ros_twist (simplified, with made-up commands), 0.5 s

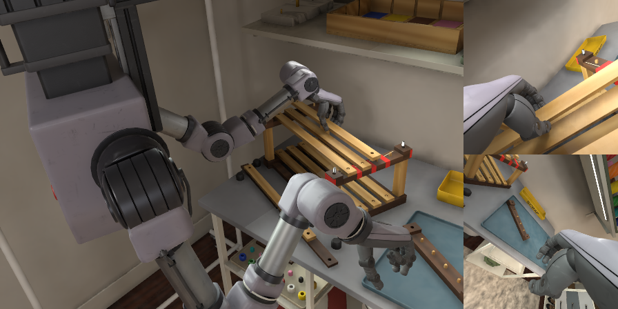R 421 -341 273, 7 -37 -93, 98 18 0, 42, tips 15 18 124, 23 75 126, 5 75 126, -11 40 66, -27 38 59. L 708 246 228, 4 -9 -100, -100 0 -4, 25, tips 15 -26 124, 22 -65 126, 5 -66 125, -12 -66 122, -31 -61 110. Base. Camera -13 -759 924, 29 79 -54, 91 -41 -11

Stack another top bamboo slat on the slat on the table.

right_twist: {linear: {x: 0.000, y: 0.000, z: 0.000}, angular: {x: 0.00, y: 0.00, z: 0.00}}
right_gripper: {position: 0.042}
right_thumb: {thumb_x: 0.000, thumb_y: 0.000, thumb_z: 0.000}
right_index: {index_x: 0.000, index_y: 0.000, index_z: 0.000}
right_middle: {middle_x: 0.000, middle_y: 0.000, middle_z: 0.000}
right_ring: {ring_x: 0.000, ring_y: 0.000, ring_z: 0.000}
right_little: {little_x: 0.000, little_y: 0.000, little_z: 0.000}
left_twist: {linear: {x: -0.212, y: -0.007, z: 0.062}, angular: {x: -0.01, y: -0.01, z: -0.01}}
left_gripper: {position: 0.010}
left_thumb: {thumb_x: 0.000, thumb_y: 0.000, thumb_z: 0.000}
left_index: {index_x: 0.000, index_y: 0.000, index_z: 0.000}
left_middle: {middle_x: 0.000, middle_y: 0.000, middle_z: 0.000}
left_ring: {ring_x: 0.000, ring_y: 0.000, ring_z: 0.000}
left_little: {little_x: 0.000, little_y: 0.000, little_z: 0.000}
cmd_vel: {linear: {x: 0.000, y: 0.000}, angular: {z: 0.000}}
